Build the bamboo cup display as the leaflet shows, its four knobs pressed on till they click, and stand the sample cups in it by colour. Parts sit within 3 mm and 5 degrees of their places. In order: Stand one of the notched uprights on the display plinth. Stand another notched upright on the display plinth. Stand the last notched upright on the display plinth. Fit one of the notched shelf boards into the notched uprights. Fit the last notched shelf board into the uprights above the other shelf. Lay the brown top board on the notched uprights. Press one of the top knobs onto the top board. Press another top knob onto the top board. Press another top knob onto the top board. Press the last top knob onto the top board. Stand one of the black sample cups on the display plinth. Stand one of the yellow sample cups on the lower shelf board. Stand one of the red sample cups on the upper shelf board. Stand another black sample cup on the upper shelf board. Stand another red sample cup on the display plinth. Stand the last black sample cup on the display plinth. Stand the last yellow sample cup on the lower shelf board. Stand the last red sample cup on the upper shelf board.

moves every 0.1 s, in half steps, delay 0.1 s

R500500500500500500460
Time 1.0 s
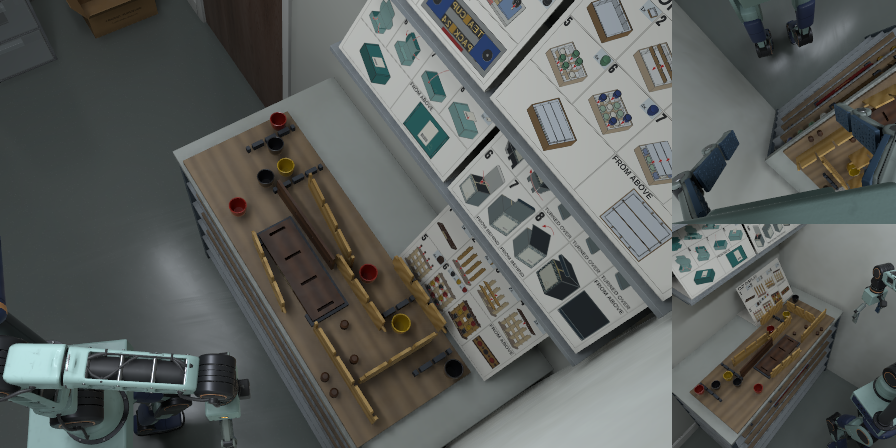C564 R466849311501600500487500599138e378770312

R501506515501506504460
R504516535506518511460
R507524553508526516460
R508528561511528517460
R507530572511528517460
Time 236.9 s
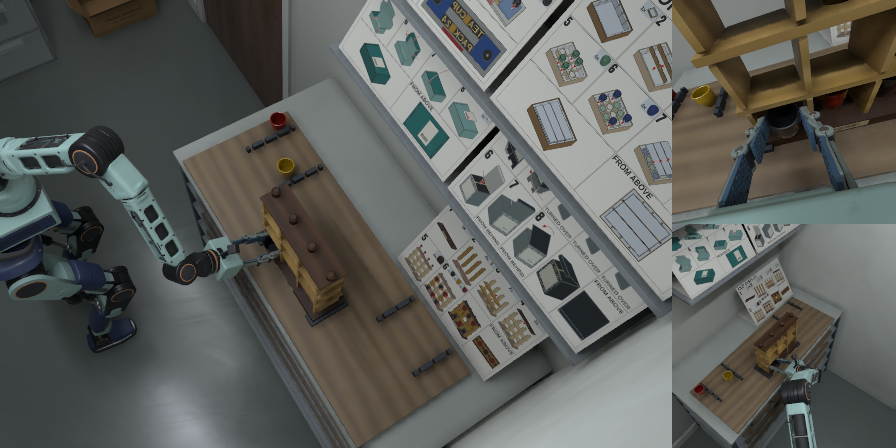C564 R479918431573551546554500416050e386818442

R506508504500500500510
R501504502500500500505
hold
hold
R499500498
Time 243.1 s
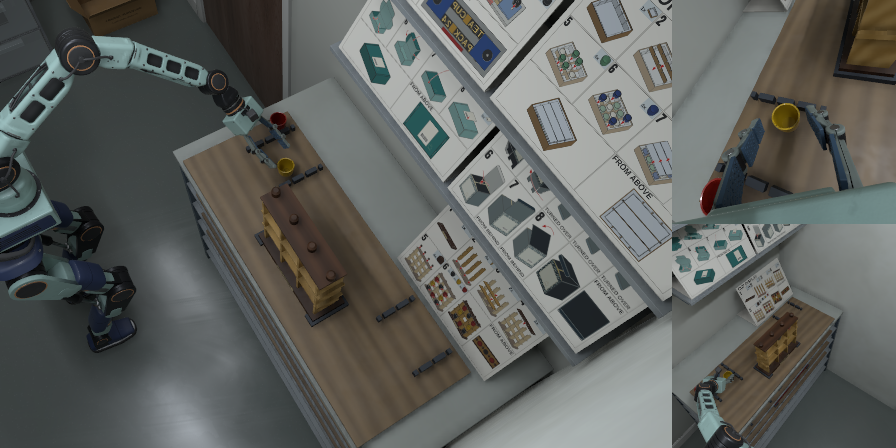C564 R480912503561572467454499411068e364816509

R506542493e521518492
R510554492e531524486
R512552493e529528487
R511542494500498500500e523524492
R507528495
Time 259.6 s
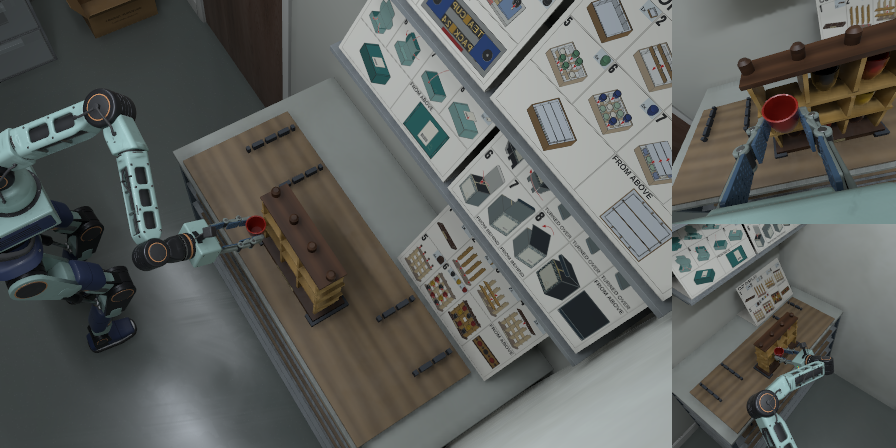C564 R468881425573550546554499416047e387822472

hold
R516502509500498500500
R532506518501498502500e506514504
R537508520e505516509
R535508521e503512509
R533506520
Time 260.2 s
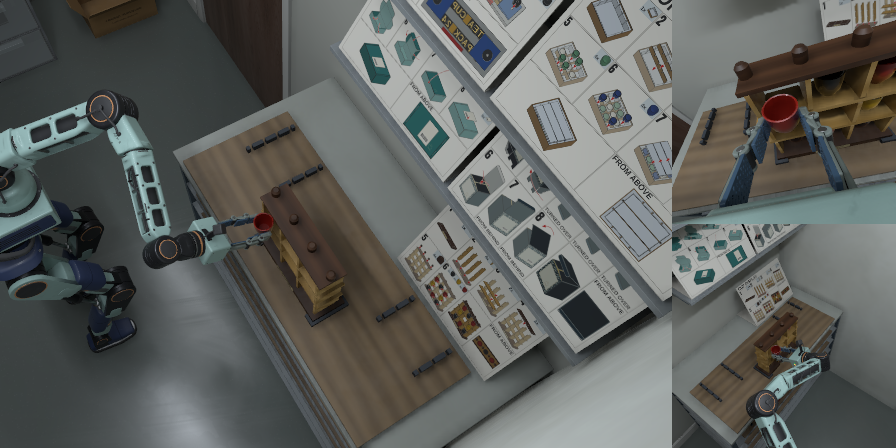C564 R474883429572551547555500416047e388825473

R530508517
R519510510
R507508502500500500510
R500504500500500500505
hold
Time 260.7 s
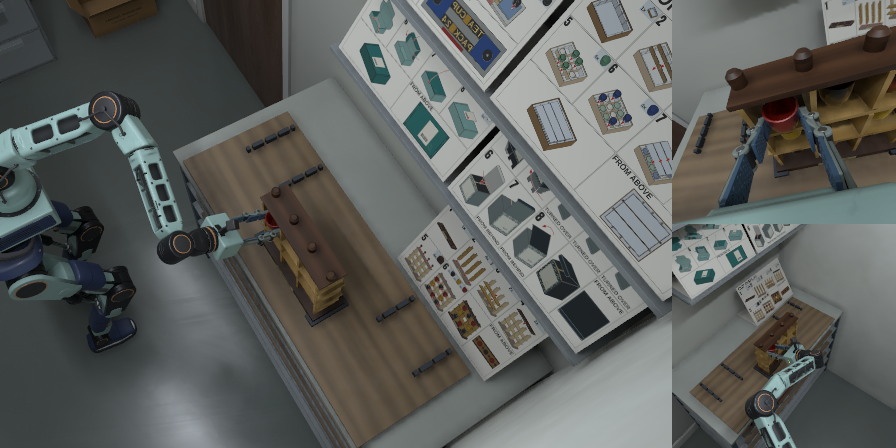C564 R480885432572550547555500416053e389826473

hold
R497500499
R488500492
R477500485
R472500481e500500496
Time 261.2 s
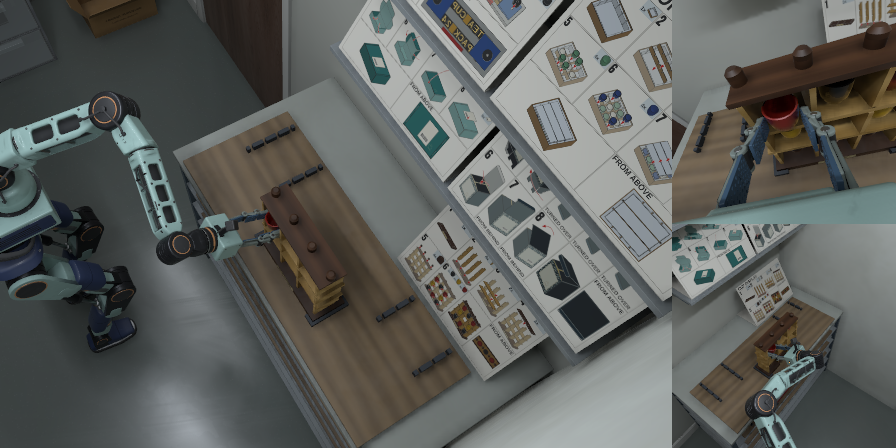C564 R478885431573550547554500416052e388825473

R475500484
R486500490
hold
hold
R500500500501500502478
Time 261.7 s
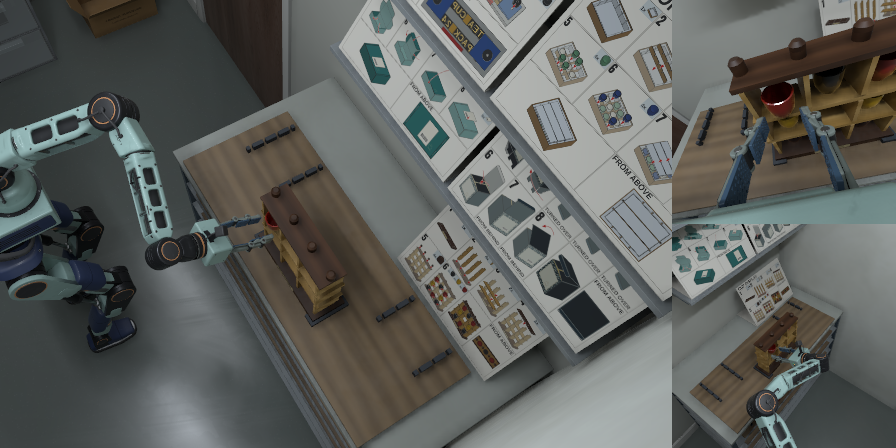C564 R473885428573550547554500416052e388825472

R500500500
hold
hold
hold
hold
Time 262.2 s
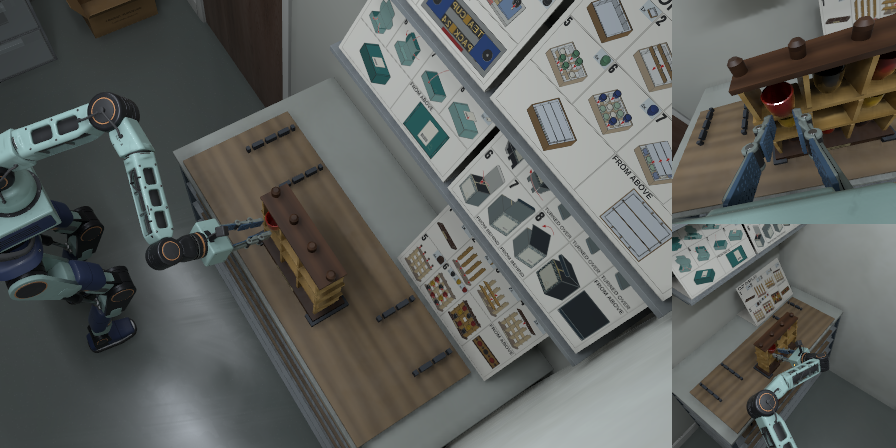C564 R473885428572551547554500416030e388825472

R503500501
R509500507
R517500513
R522500513
R522500513
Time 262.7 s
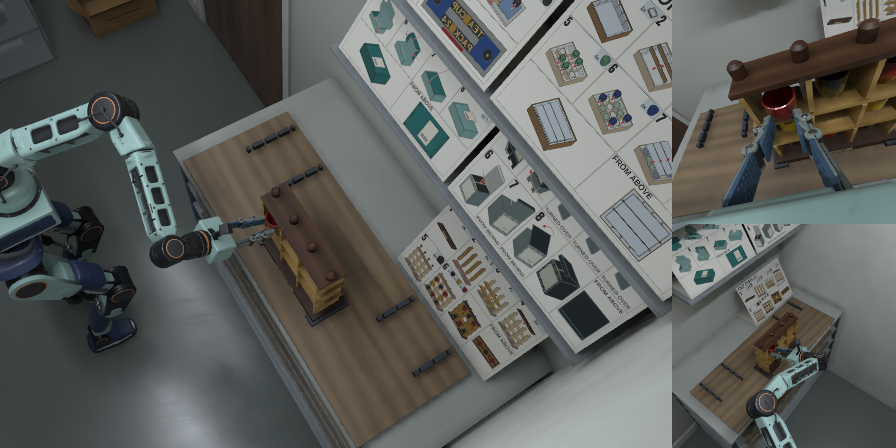C564 R476885430572551547554500416030e388825473

R522500513e503510508
R520500514
R514502508
hold
hold
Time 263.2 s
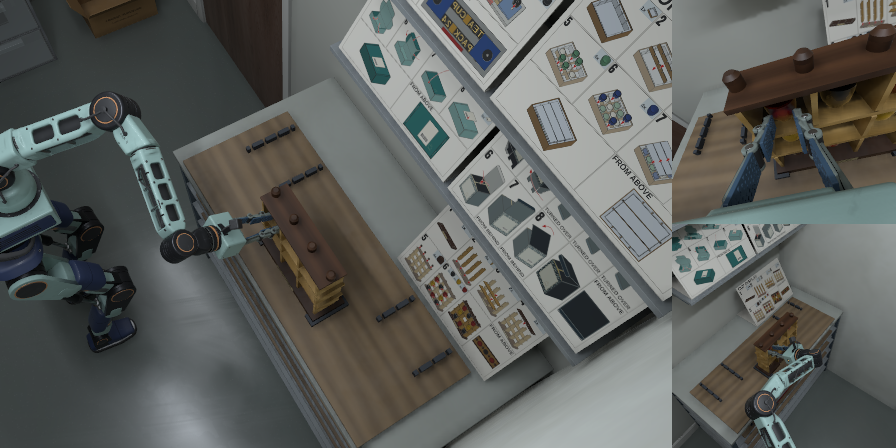C564 R481885432572551547554500416030e389827474

hold
hold
R481498488
R461496474499500498500
R448492464e498490490
R447496460500500500540e502496482
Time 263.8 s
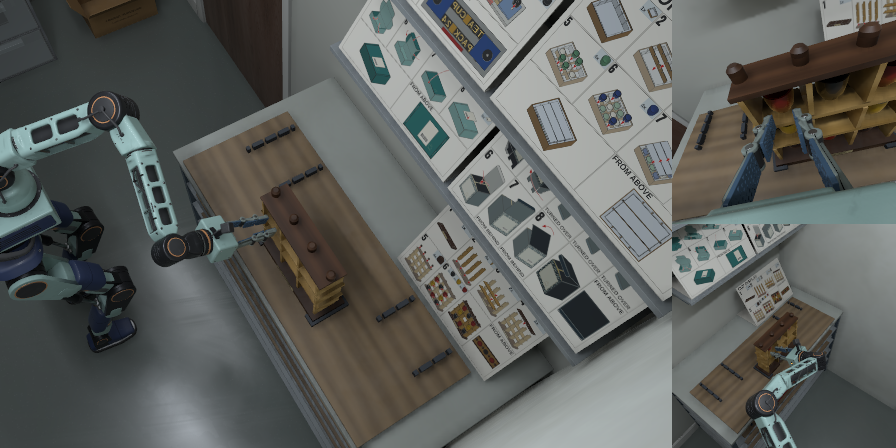C564 R474884428573550546554499416030e388825472

R452512452500500500540e508504469
R458526443500500500540e513514459
R459534441501498502540e513512448
R460534442501498502540e505496438
R466530449500500500540e497484441
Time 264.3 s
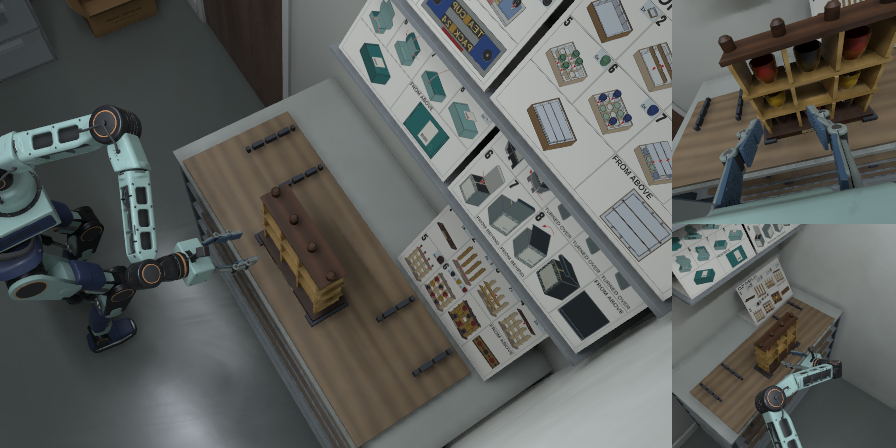C564 R461891413573550547554500416085e390826460

R472524459500500500540e495486451
R483514478500500500539e496492472
hold
R501500502499500503500
hold
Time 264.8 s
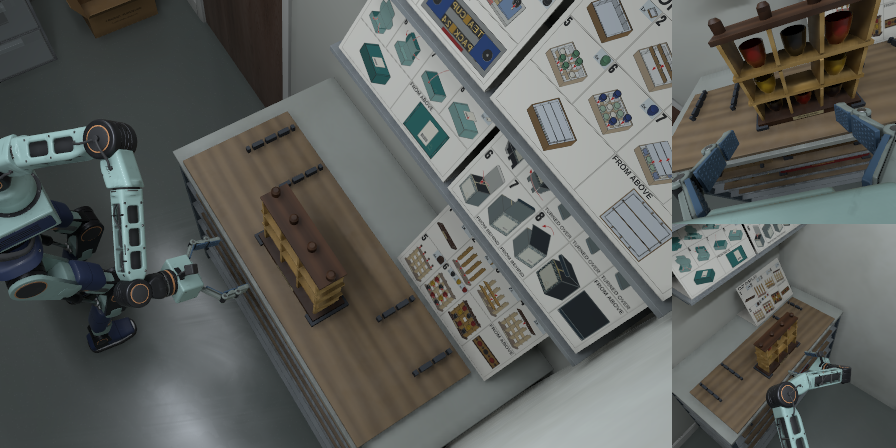C564 R457894407573550547554500416138e389824453

hold
hold
hold
hold
hold
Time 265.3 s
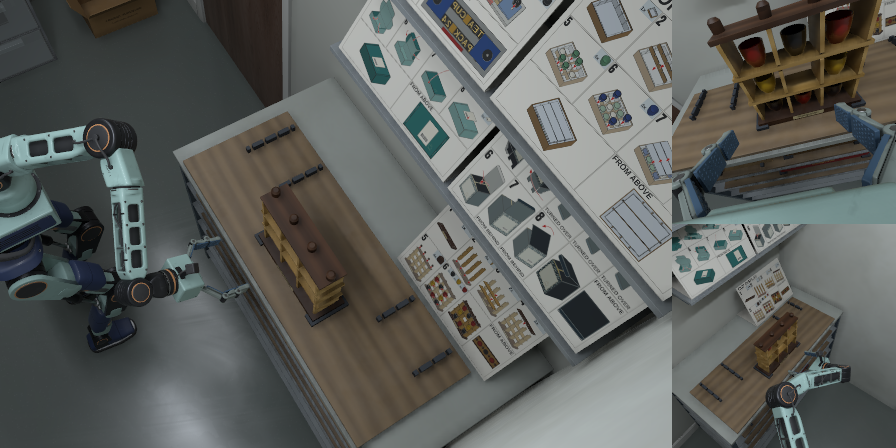C564 R457894407573551547554500416138e389824454

hold
hold
hold
hold
hold
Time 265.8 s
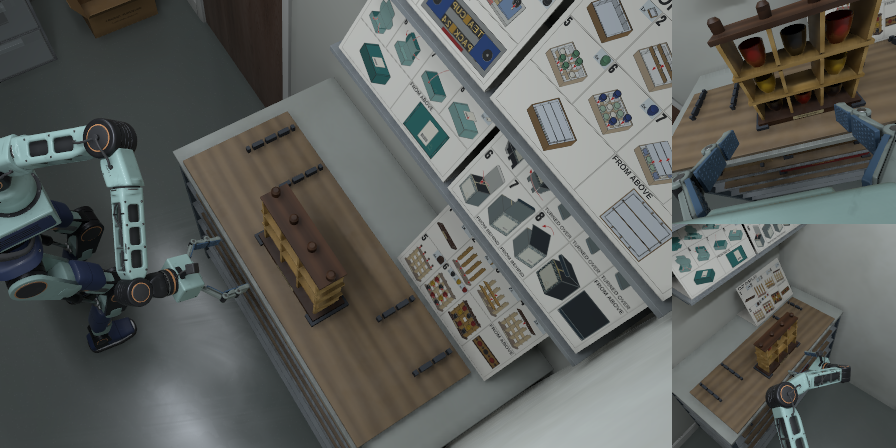C564 R457894407573551546554500416138e389824454

done
